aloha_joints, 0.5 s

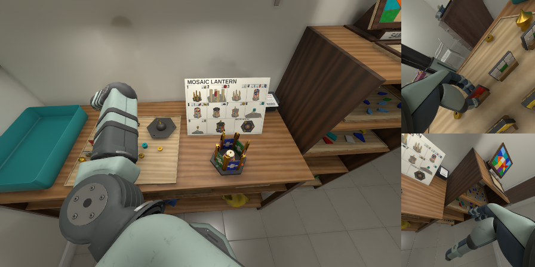R joints 169 53 58 123 79 -21 -25, 404 -251 422, 1 0 -100, 100 0 1, 81, tips 13 -10 103, 18 89 104, 3 90 105, -11 90 102. L joints 97 42 -54 65 -69 -57 -157, 223 566 45, 0 -1 -100, 82 57 -1, 17, tips 12 -24 104, 20 -54 105, 5 -53 106, -8 -34 55. Torso joints 739. Base. Head 33 53. Camera 115 42 684, 51 33 -80, 55 -84 0
[1.691, 0.728, -0.938, 1.131, -1.202, -0.987, -2.745, 0.21, 0.012, -0.024, 0.104, 0.020, -0.054, 0.105, 0.005, -0.053, 0.106, -0.008, -0.034, 0.055, 2.950, 0.923, 1.007, 2.150, 1.378, -0.368, -0.430, 1.00, 0.013, -0.010, 0.103, 0.018, 0.089, 0.104, 0.003, 0.090, 0.105, -0.011, 0.090, 0.102, 0.739, 0.000, 0.000, 0.000, 0.578, 0.920]

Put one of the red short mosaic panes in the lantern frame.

[1.683, 0.722, -0.943, 1.132, -1.201, -0.971, -2.755, 0.00, 0.012, -0.032, 0.104, 0.020, -0.043, 0.106, 0.005, -0.042, 0.106, -0.008, -0.034, 0.055, 2.950, 0.922, 1.007, 2.150, 1.378, -0.368, -0.429, 1.00, 0.013, -0.010, 0.103, 0.018, 0.089, 0.104, 0.003, 0.090, 0.105, -0.011, 0.090, 0.102, 0.739, 0.000, 0.000, 0.000, 0.577, 0.919]
